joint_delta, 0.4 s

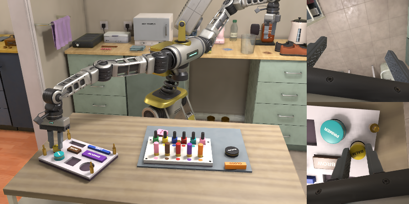R joints 83 118 -97 36 -74 75 -18, -37 -816 49, 7 -16 -98, -91 -42 0, 28. L joints -11 131 25 84 130 -103 12, 381 398 326, 0 0 -100, 0 100 0, 110. Torso joints 390. Base. Camera 964 -1427 738, -57 71 -42, 79 61 -2

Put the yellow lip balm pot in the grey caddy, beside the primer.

R513499483502501491501497
